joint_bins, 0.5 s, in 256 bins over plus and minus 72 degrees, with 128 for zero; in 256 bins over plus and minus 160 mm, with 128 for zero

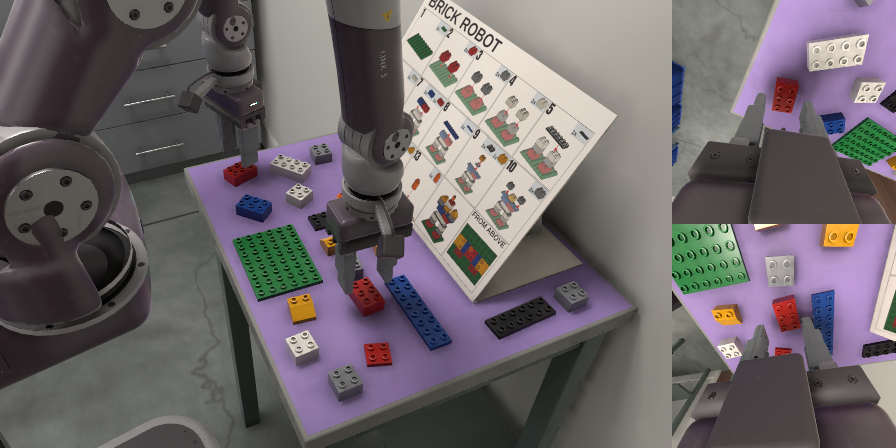R joints -3 37 27 106 0 10 -75, 395 -172 59, -1 0 -100, 98 -20 -1, 46. L joints -2 36 29 106 1 9 12, 391 175 54, 0 0 -100, 17 -99 0, 46. Torso joints 753. Base. Camera 40 -610 649, 43 61 -67, 83 -56 2

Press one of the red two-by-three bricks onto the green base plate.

127 130 127 126 126 129 126 124 128 128 128 128 128 128 128 125 128 128 128 128
